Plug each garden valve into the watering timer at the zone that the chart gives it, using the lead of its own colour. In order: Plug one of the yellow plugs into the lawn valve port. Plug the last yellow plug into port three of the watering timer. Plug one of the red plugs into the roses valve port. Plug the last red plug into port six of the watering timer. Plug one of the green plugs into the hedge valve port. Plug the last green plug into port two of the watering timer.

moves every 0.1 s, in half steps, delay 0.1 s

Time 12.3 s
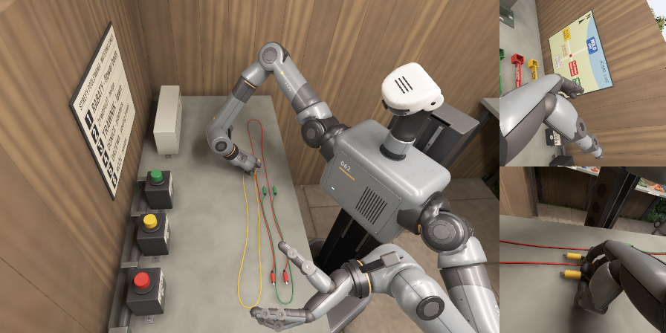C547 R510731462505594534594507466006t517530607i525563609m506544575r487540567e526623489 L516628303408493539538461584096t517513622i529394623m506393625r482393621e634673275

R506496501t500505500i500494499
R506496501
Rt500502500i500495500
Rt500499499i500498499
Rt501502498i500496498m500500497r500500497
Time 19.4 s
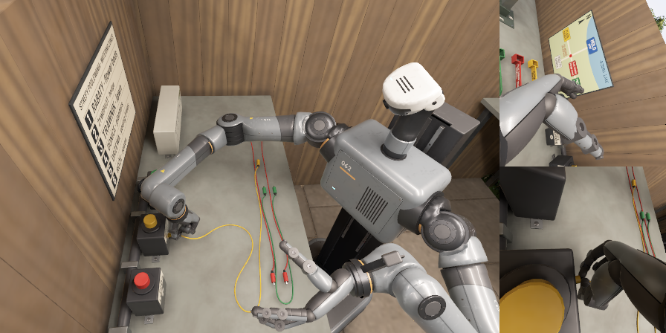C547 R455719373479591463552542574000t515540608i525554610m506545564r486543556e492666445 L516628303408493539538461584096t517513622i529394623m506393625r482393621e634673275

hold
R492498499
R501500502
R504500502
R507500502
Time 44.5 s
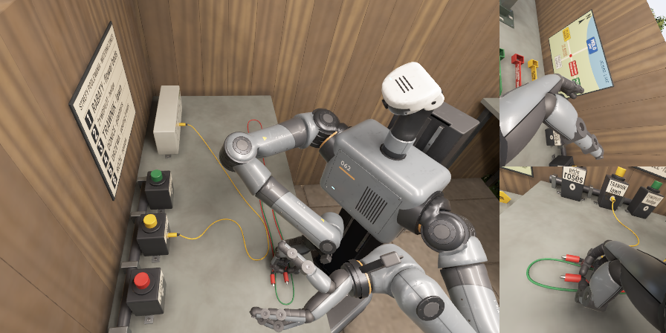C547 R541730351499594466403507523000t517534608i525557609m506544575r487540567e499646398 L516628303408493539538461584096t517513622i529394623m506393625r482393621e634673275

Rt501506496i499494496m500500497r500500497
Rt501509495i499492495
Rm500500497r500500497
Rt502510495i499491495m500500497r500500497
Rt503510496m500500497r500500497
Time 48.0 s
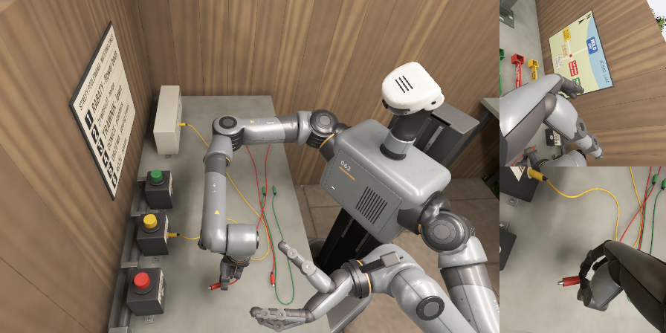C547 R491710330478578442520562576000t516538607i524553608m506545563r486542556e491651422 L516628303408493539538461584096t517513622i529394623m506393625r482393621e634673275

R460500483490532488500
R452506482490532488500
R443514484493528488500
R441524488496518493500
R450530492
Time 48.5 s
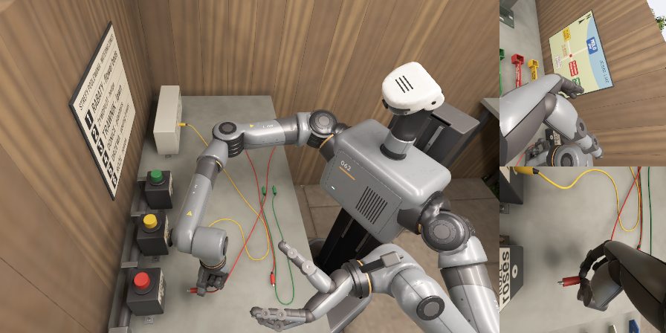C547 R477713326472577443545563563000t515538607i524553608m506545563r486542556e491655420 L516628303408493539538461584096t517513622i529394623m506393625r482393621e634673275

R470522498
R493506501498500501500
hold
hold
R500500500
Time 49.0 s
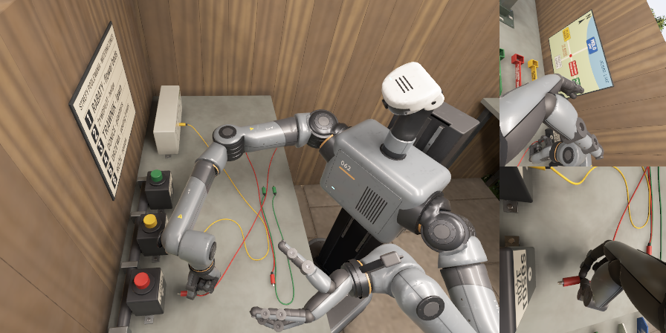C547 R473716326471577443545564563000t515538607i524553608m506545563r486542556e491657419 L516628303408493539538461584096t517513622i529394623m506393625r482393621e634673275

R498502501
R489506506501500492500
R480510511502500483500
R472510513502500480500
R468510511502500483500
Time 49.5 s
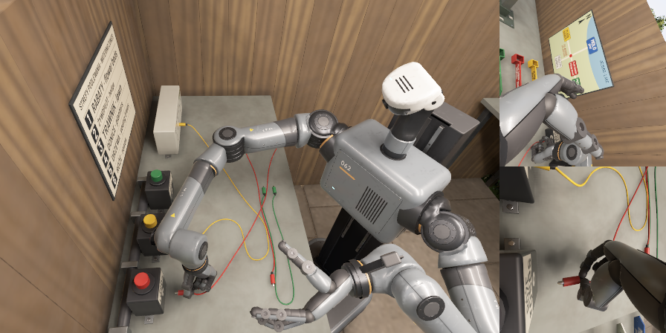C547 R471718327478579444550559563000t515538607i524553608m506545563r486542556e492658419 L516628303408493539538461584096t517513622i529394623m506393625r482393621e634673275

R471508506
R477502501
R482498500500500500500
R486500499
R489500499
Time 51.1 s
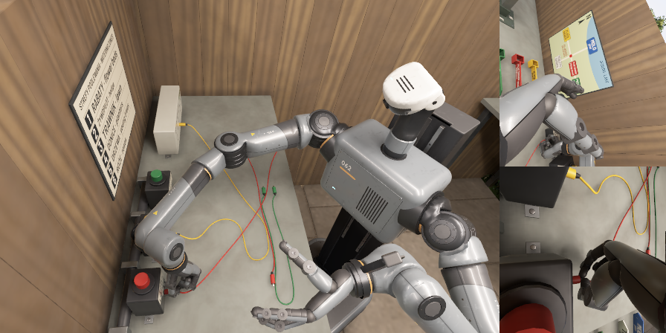C547 R461718327483581444554555564000t515539607i525553609m506545563r486542556e493659414 L516628303408493538538461584096t517513622i529394623m506393625r482393621e634673275

R477498501
R473500502
R476502499
R474498500
hold
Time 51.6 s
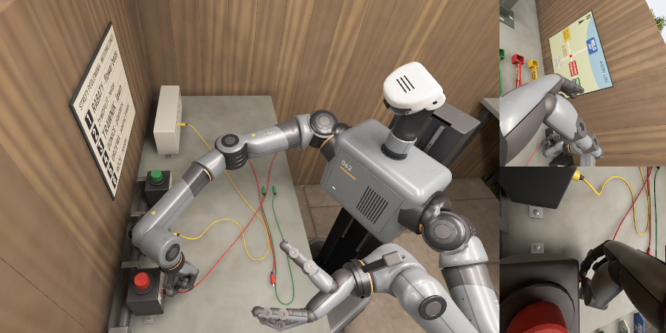C547 R460718327483581444554555564000t515541607i525555609m506545563r486542556e493659412 L517628303408493539538461584096t517513622i529394623m506393625r482393621e634673275

hold
R477498501
hold
Rt505507496i499487492
hold
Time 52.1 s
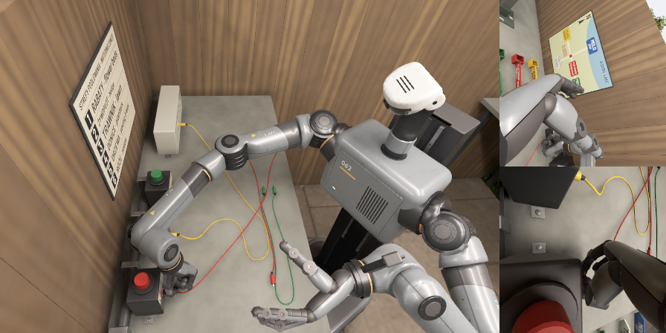C547 R459719327483581444554555564000t513542606i525556610m506545563r486542556e494659412 L516628303408493539538461584096t517513622i529394623m506393625r482393621e634673275

R491498502
R501500502
R506502501
R506502501
R506500501
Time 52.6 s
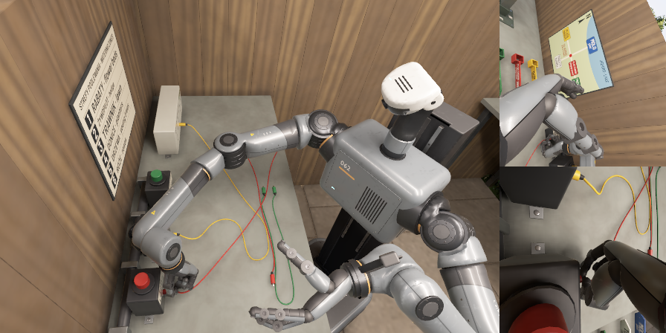C547 R459719328482581444554556563000t514541606i525554610m506545563r486542556e493659413 L515628303408493539538461584096t517513622i529394623m506393625r482393621e634673275

hold
R503498497500498500500 L502500499
R503498497
hold
Ri499489494
Rt504504497i500494495m500499502r500500502
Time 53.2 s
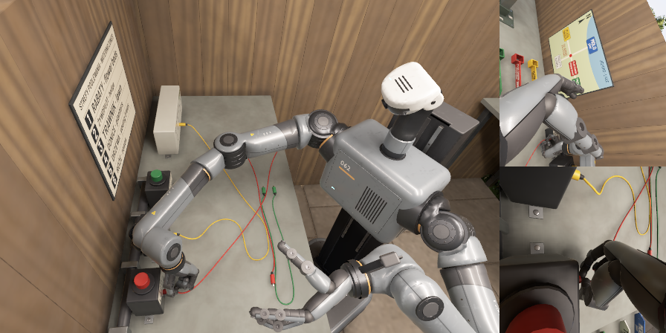C547 R460719328483581444554555564000t514540607i525554610m506545563r486542556e493659414 L516628303408493539538461584096t517513622i529394623m506393625r482393621e634673275

R503498500t503496500i500502498m500500506r500498506 L501498502
Rt503491501i501508499m500498509r500499507
Rt502491501i501509500m500499508r500500507
Rt502491501i501508501m500500506r500499505
Rt500496500i500503500
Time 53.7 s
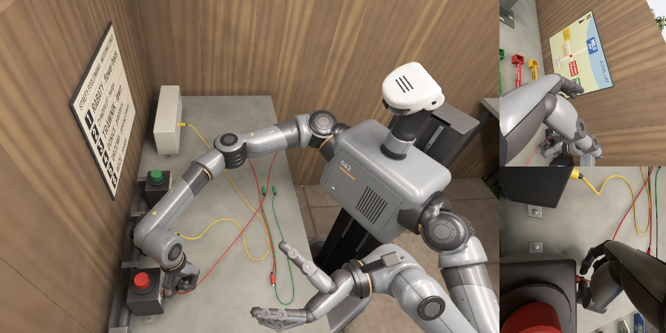C547 R460719327483581444553556564004t517532608i525561608m506543572r487541564e493659414 L516628303408493538538461584096t517513622i529394623m506393625r482393621e634673275

Rt500499500i500501500r500499502
R500500500 L500500500
Rt500501500
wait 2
R517476502
R537456504
R563456508501498502500
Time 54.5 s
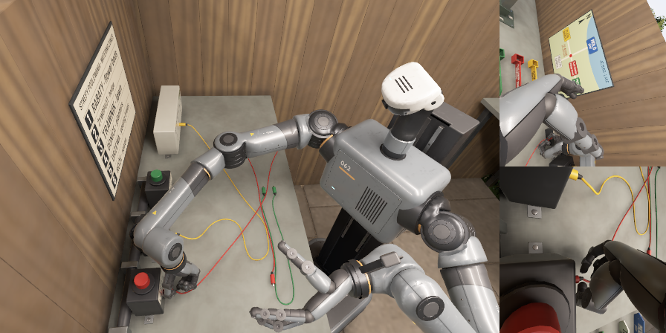C547 R461717327483581444553555564007t517530608i525563608m506544575r487540567e493658415 L516628303408493539538461584096t517513622i529394623m506393625r482393621e634673275

R584470511503494503500
R577486515502482509500
R561498517504472515500
R548504518505468516500
R540504517505466516500
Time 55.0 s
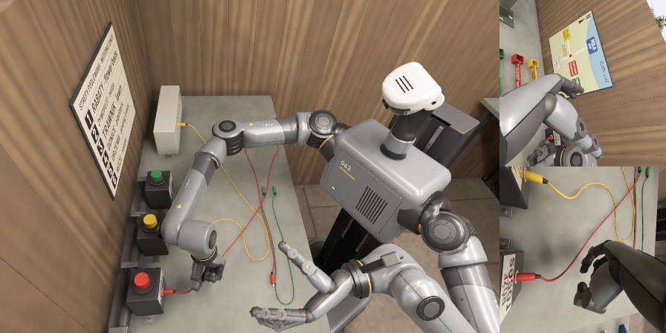C547 R481710331484581443537558572007t517530608i525563608m506544575r487540567e490654424 L516628303408493539538461584096t517513622i529394623m506393625r482393621e634673275

R535506518505468516500
R535504518505468519500
R534504516505468519500
R534504516505468516500
R534504516505468516500
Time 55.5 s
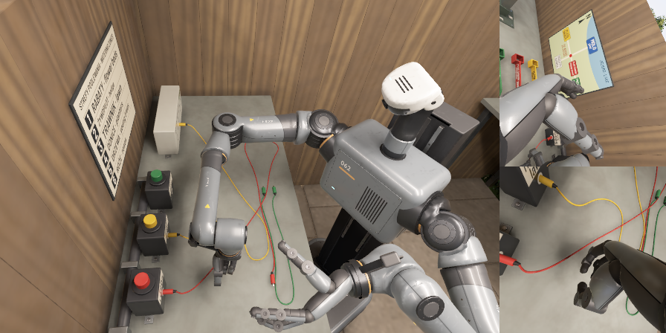C547 R490711336487581442506559581007t517530608i525563608m506544575r487540567e490651427 L516628303408493539538461584096t517513622i529394623m506393625r482393621e634673275

R534504516505468519500
R535504518507468518500
R537504516505468516500
R535506515507466515500
R534504516508466516500
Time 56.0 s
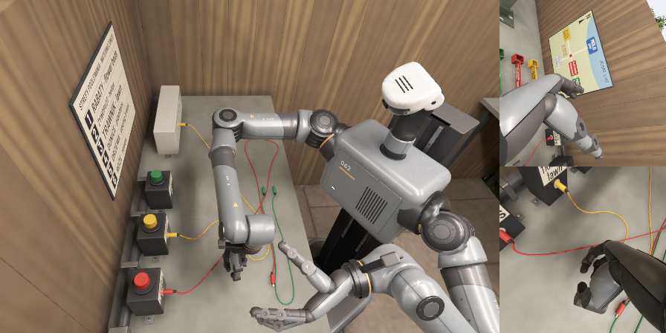C547 R500713340491582443471553580007t517530608i525563608m506544575r487540567e490648429 L516628303408493539538461584096t517513622i529394623m506393625r482393621e634673275

R534504516508468516500
R537504516510468515500
R535504515511468514500
R535504515511468514500
R535504515511468514500
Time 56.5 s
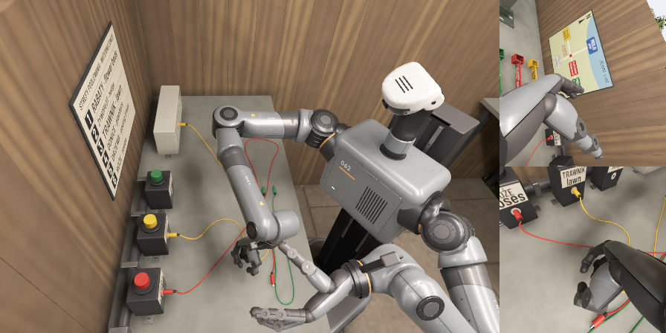C547 R511714345496586449437538568007t517530608i525563608m506544575r487540567e490645426 L516628303408493539538461584096t517513622i529394623m506393625r482393621e634673275

R535504518511466514500
R535504515510466512500
R535504515511468514500
R535504515511468514500
R535504515511468514500
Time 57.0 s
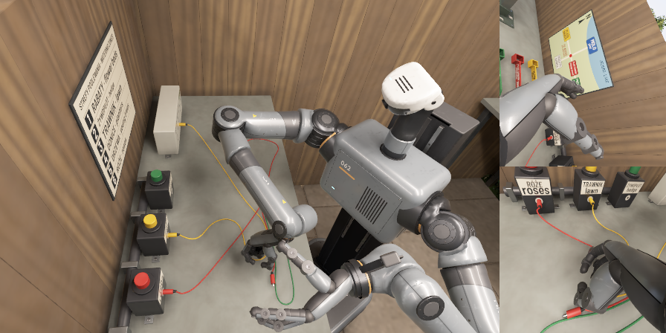C547 R521716350499590457415521547007t517530608i525563608m506544575r487540567e491642422 L516628303408493539538461584096t517513622i529394623m506393625r482393621e634673275

R537508514511468514500
R533516512510470512500
R524534504508478509500
R513546497504488505500
R506532498501496502500
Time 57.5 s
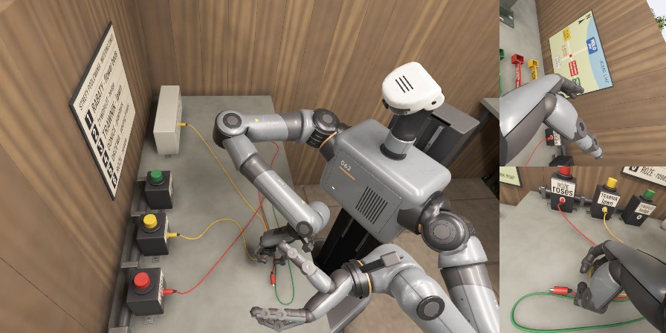C547 R529722353499594465403508525007t517530608i525563608m506544575r487540567e493644414 L516628303408493539538461584096t517513622i529394623m506393625r482393621e634673275

hold
R500500500
hold
hold
R502502496500502500500
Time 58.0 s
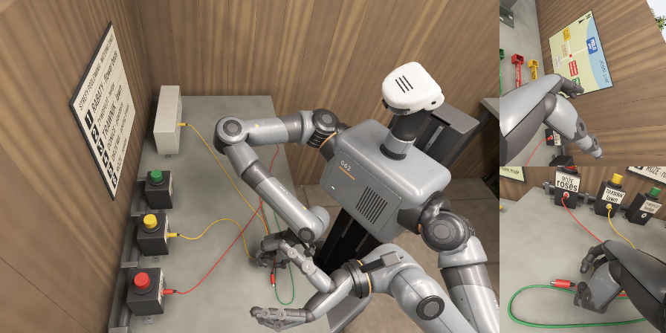C547 R529725353499594466403507524007t517530608i525563608m506544575r487540567e493645413 L516628303408493539538461584096t517513622i529394623m506393625r482393621e634673275

R502506493
R502506490500502500500
R502506490500502500500
R504506492500504500500
R502508493
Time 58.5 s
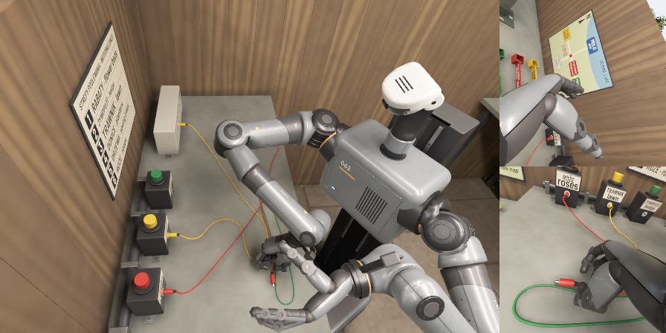C547 R530726350498594466404507526007t517530608i525563608m506544575r487540567e494647410 L516628303408493539538461584096t517513622i529394623m506393625r482393621e634673275

R501510494
R500510497
R502510499
R502512499
R502512499
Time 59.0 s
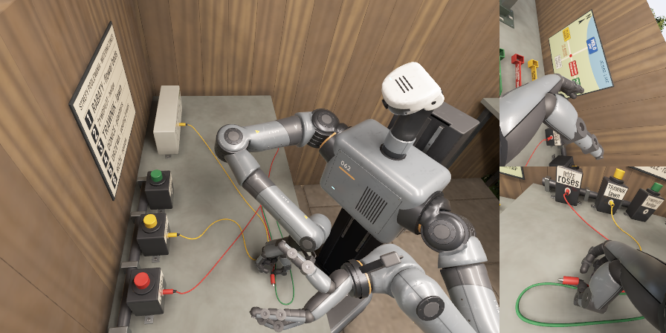C547 R530728349498594466404508527007t517530608i525563608m506544575r487540567e494648409 L516628303408493539538461584096t517513622i529394623m506393625r482393621e634673275

R500510500
R500506500
R500500500
hold
hold
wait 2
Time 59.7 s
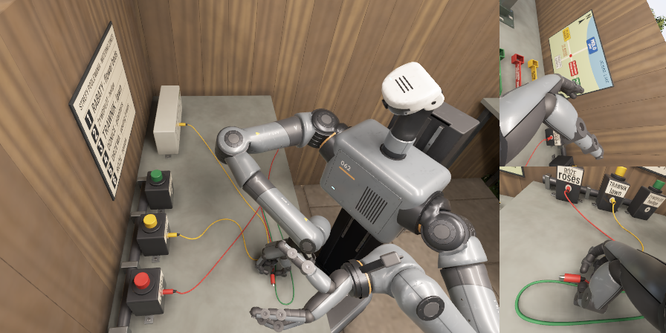C547 R530730349498594466404508527007t517530608i525563608m506544575r487540567e494650408 L516628303408493539538461584096t517513622i529394623m506393625r482393621e634673275

Rt499500501
Rt499499501
Rt500504500i500496500
R500500500
Ri500496500
Rt500503500i500496500
Ri500496500
Rt500502500i500496500
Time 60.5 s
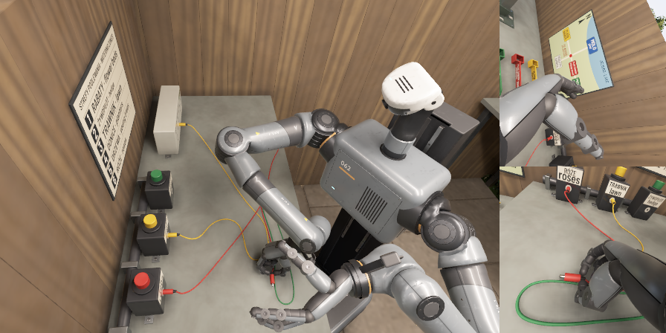C547 R530730349498594466404508527001t518534608i525558609m506544575r487540567e494649408 L516628303408493539538461584096t517513622i529394623m506393625r482393621e634673275

R500500500t500499500i500499500
R500500500t501504498i500495498m500500499r500500499
Rt501508496i499492495m500500497r500500497
Rt501511495i499490494
Rm500500497r500500497
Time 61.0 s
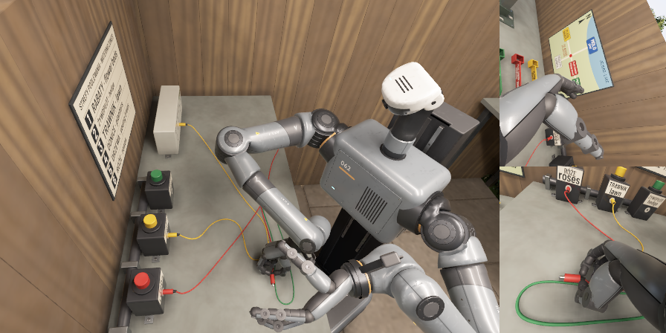C547 R530730349498594466404508527000t517534608i525557609m506544573r487540565e494649408 L516628303408493539538461584096t517513622i529394623m506393625r482393621e634673275

Rm500500497r500500497
Rm500500497r500500497
Rt502507497i499494497m500500497r500500497
R500494500m500500497r500500497
R500484500m500500497
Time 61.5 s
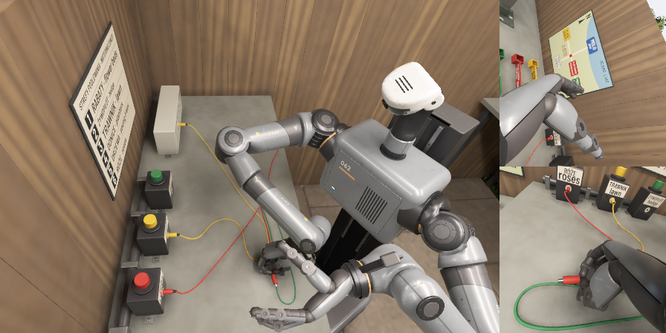C547 R530730349498594466404508527000t516537606i525553607m506544568r487540561e494649408 L516628303408493539538461584096t517513622i529394623m506393625r482393621e634673275

R500470500t502508497i499493497m500500497r500501497
R500456500i499492496m500500497
R500438500
R502420499t503509495m500501498r500501499
R503418500t503510495i499491495
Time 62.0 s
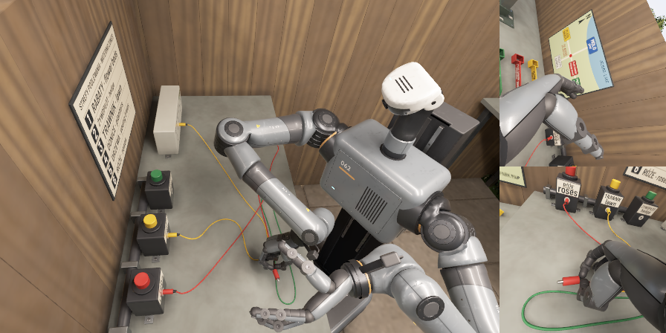C547 R530715349498594466404507527000t516538607i524552608m506544564r487542557e494641411 L516628303408493539538461584096t517513622i529394623m506393625r482393621e634673275

R500426500500502500500
R500450500
R500480500
hold
hold
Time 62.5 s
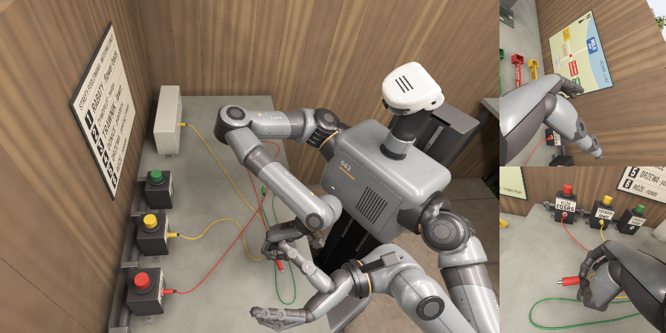C547 R530704349497594466404507528000t516538607i524552608m506545563r487542557e494635414 L516628303408493539538461584096t517513622i529394623m506393625r482393621e634673275

B500500499
B503500492
B507500480
B511500465
L491502502 B515499453
B519499443
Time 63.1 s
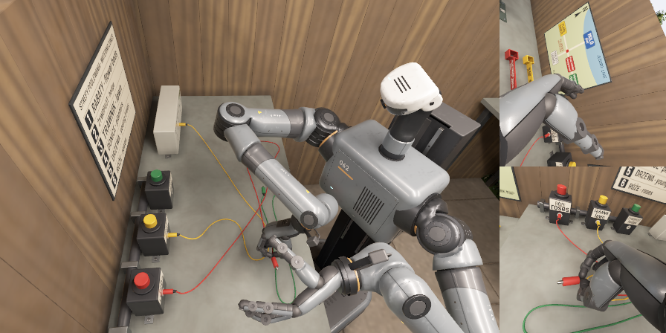C547 R526704352495594466406507533000t516538607i524552608m506545563r487542557e492635419 L509628306410493543543461581096t517513622i529394623m506393625r482393621e625673272

R497500503 B522499437
B524499432
L498500501 B525498428
B525498426
B524498429
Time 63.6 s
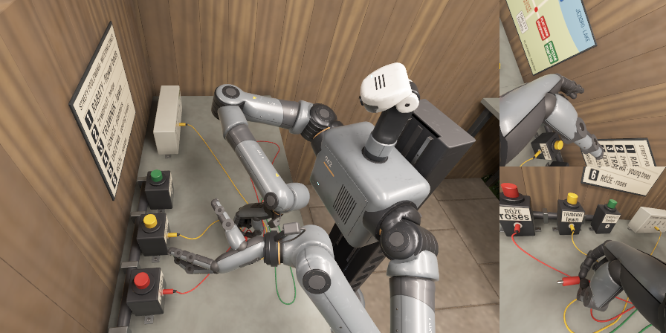C547 R503704372486594469419507558000t516538607i524552608m506545563r487542557e490635448 L474628333426493567564461566096t517513622i529394623m506393625r482393621e571673268

R500500503 B523499435
B521499440
B518499447
B514499457
L503498500 B510499470
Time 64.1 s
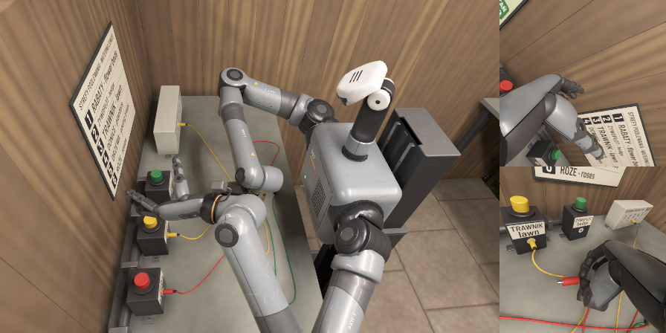C547 R490705391480594472433507574000t516538607i524552608m506545563r487542557e493635466 L453628360442493581576461551096t517513622i529394623m506393625r482393621e538673274

R503498497 L506498498 B506500483
L505498493
hold
hold
hold
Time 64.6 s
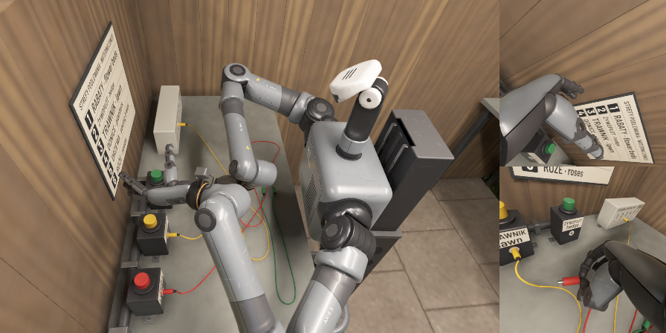C547 R487704397478594474438507578000t516538607i524552608m506545563r487542557e494635471 L448628367447493584579461546096t517513622i529394623m506393625r482393621e529673276

hold
R494500508498502501500
R488500517498506504500
R482502528496510508500
R474504537495512509500
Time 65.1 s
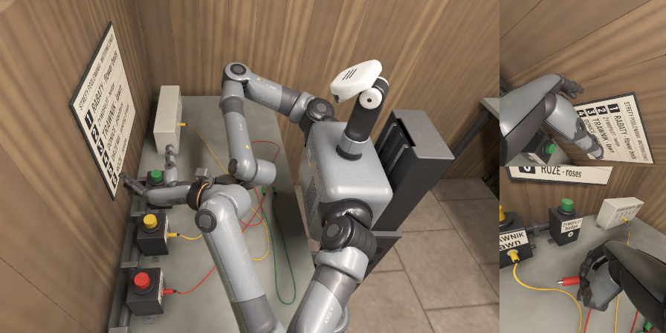C547 R485704399475593473440507580000t516538607i524552608m506545563r487542557e496635474 L448628367447493584579461546096t517513622i529394623m506393625r482393621e529673276

R462506552493516514500
R451506566493522516500
R445504578491526518500
R447506587493526516500
R450506590494524515500
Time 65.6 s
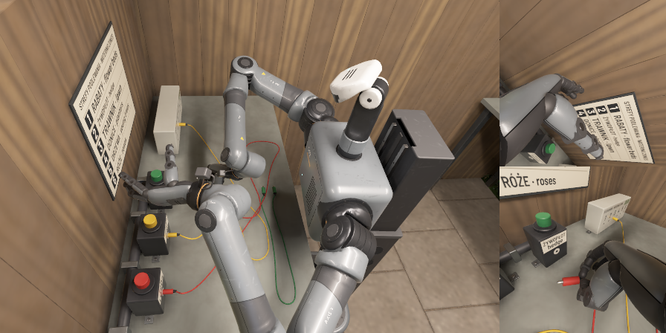C547 R472706416457586473456506589000t516538607i524552608m506545563r487542557e505635490 L448628367447493585579461546096t517513622i529394623m506393625r482393621e529673276

R452506593496526511500
R455504594498524507500
R461504594501522504500
R465504599500524503500 L502500499
R469504601500522503500
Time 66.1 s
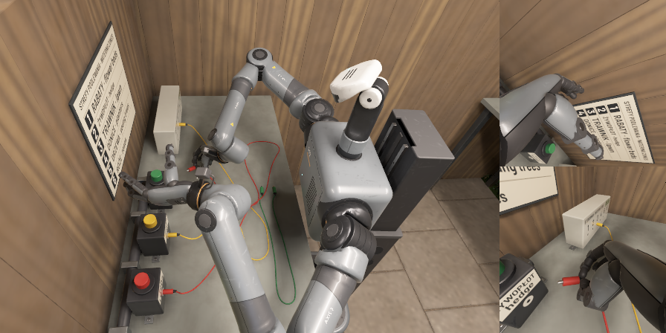C547 R459707442446582482476506597000t516538607i524552608m506545563r487542557e519635503 L448628367447493585579461546096t517513622i529394623m506393625r482393621e529673276

R474504601501522502500
R480502602500522500500
R484504604500520500500
R490504604500520500500e548490520 L498500501
R494502603500520500500
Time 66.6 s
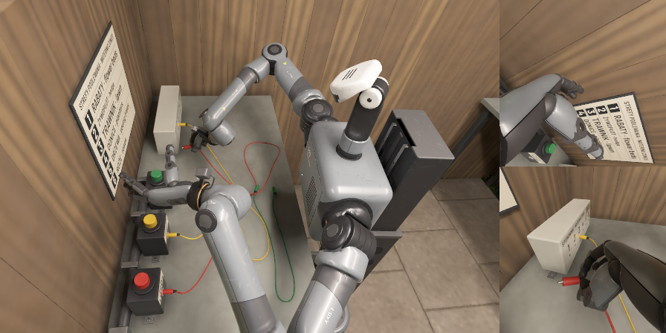C547 R453708468443582492494506600000t516538607i524552608m506545563r487542557e530634510 L448628367447493585579461546096t517513622i529394623m506393625r482393621e529673276

R495500605500520500500
R499502607499520496500
R502504604498520494500
R508502605496520493500
R515502604494518489500
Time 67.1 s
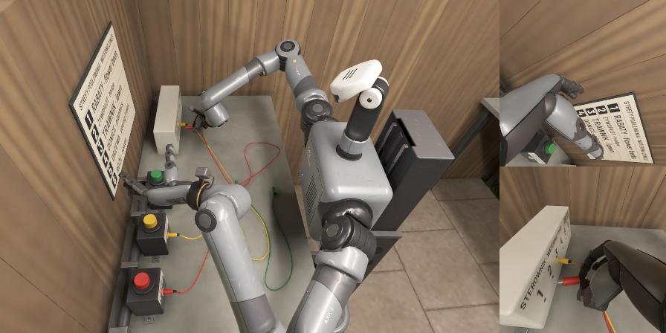C547 R452709497444583502513507599000t516538607i524552608m506545563r487542557e542633515 L448628368447493585579461546096t517513622i529394623m506393625r482393621e529673277

R520502603491518486500
R524502605490518485500
R524502602490518485500
R521502602490518485500
R513510601490518485500
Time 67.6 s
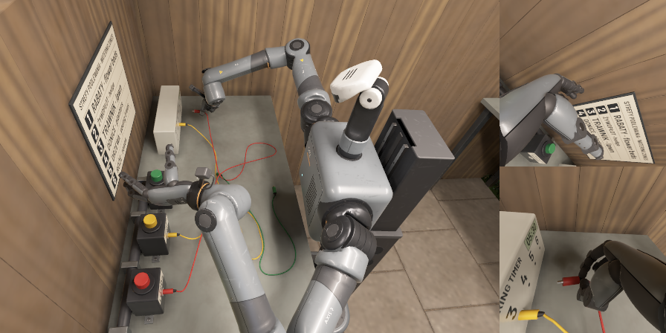C547 R458710526456590503532512594000t516538607i524552608m506545563r487542557e551632516 L448628368447493585579461546096t517513622i529394623m506393625r482393621e529673277

R499516591491516486500
R476526553495508491500e452510492 L500500500
R459532516e446514490
R467518498 L500500497
R492508496502502499500
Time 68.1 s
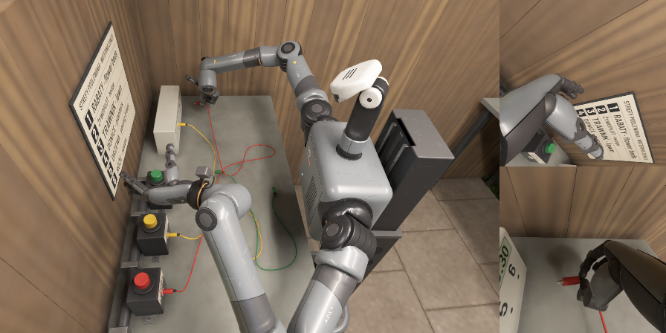C547 R454717544466594501543515589000t516538607i524552608m506545563r487542557e541635515 L448628368447493584579461546096t517513622i529394623m506393625r482393621e529673276

R502498499
R504498502 L501498502
hold
hold
hold
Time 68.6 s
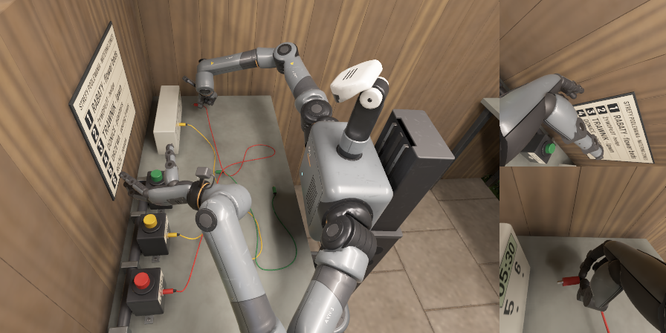C547 R454717544466594502543514589000t516538607i524552608m506545563r487542557e541635515 L448628367447493584579461546096t517513622i529394623m506393625r482393621e529673276

hold
hold
hold
hold
R482508512501502494500
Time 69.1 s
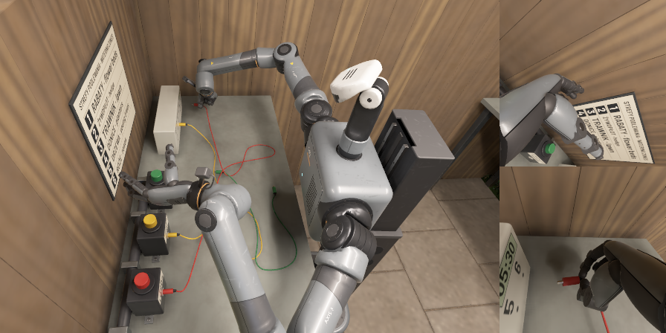C547 R454717544466594502544514589000t516538607i524552608m506545563r487542557e541635515 L448628367447493585579461546096t517513622i529394623m506393625r482393621e529673276

R461514524501504489500 L502500499
R450516521501504489500
R450512515501502492500
R462506508502502496500
R476500502
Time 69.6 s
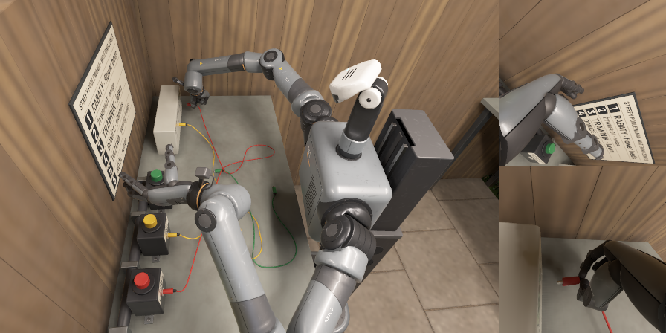C547 R444720549474596503547510588000t516538607i524552608m506545563r487542557e528641510 L448628367447493584579461546096t517513622i529394623m506393625r482393621e529673276

R486498499
R489498499 L501500502
R487498497
R489498496
R491496495
